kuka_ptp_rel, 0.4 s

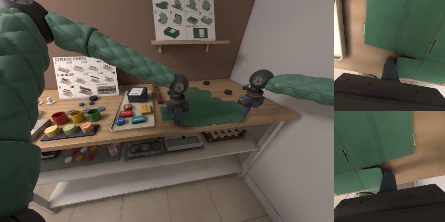R joints 103 57 -101 109 -83 88 -149, 740 -313 853, -1 0 -100, 34 -94 0, 0. L joints 126 32 -124 123 110 -64 98, 605 61 853, 0 0 -100, 34 -94 -1, 0. Torso joints 460. Base. Camera 148 16 1237, 81 17 -57, 20 -98 0

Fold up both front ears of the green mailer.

R: PTP_REL {A1 1.35, A2 -0.71, A3 -0.21, A4 0.48, A5 1.08, A6 0.45, A7 1.11}
L: PTP_REL {A1 0.68, A2 -1.14, A3 0.74, A4 -1.12, A5 1.70, A6 -0.45, A7 -0.38}
